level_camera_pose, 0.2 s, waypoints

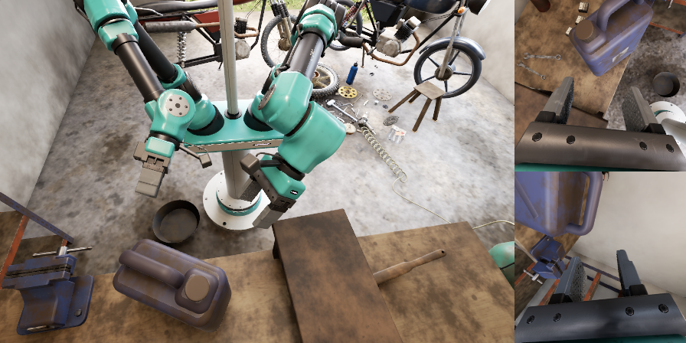R -223 469 279, -22 35 -91, 30 -86 -41, 44. L 5 459 234, -56 70 -44, -41 22 88, 67. Camera 804, 2 82 58, 100 -2 0
R444617320478535409530414459044 L501615309444570456459522588067

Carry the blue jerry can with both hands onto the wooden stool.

R449627303470527409503404471044 L491623287431557455441492581067
